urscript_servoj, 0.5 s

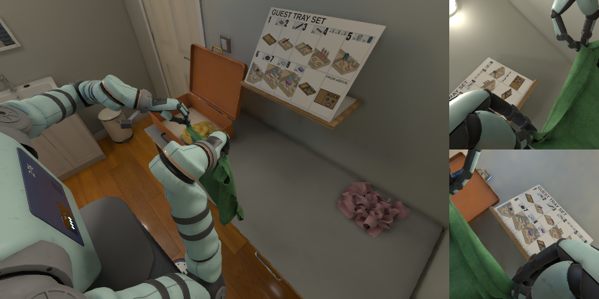R joints 30 7 -16 140 56 -132 65, 409 -86 446, 36 13 -92, 87 30 38, 0, tips 13 38 102, 19 46 104, 7 46 104. L joints 50 57 -40 139 63 -84 79, 408 92 445, 33 -20 -92, -79 47 -38, 0, tips 13 -46 100, 18 -50 106, 4 -35 99. Torso joints 436. Base. Camera 192 -378 836, 42 55 -72, 75 -66 -7
servoj([0.5312, 0.1274, -0.2807, 2.4349, 0.9847, -2.3113, 1.1331]) # right
rq_move(255) # right
set_thumb([0.013, 0.038, 0.102]) # right
set_index([0.019, 0.046, 0.104]) # right
set_middle([0.007, 0.046, 0.104]) # right
servoj([0.8705, 1.0025, -0.7062, 2.4332, 1.0932, -1.4688, 1.3754]) # left
rq_move(255) # left
set_thumb([0.013, -0.046, 0.100]) # left
set_index([0.018, -0.050, 0.106]) # left
set_middle([0.004, -0.035, 0.099]) # left
set_torso([0.436])
set_base([0.000, 0.000, 0.0000])

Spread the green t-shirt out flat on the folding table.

servoj([0.4856, 0.2597, -0.4011, 2.4677, 1.0815, -2.3404, 1.3106]) # right
set_thumb([0.018, 0.067, 0.082]) # right
set_index([0.016, 0.023, 0.091]) # right
set_middle([0.004, 0.036, 0.098]) # right
servoj([0.8413, 0.9885, -0.7858, 2.4828, 1.1087, -1.5767, 1.4660]) # left
set_thumb([0.018, -0.070, 0.082]) # left
set_index([0.016, -0.021, 0.091]) # left
set_middle([0.004, -0.034, 0.099]) # left
set_base([0.000, 0.000, 0.0001])
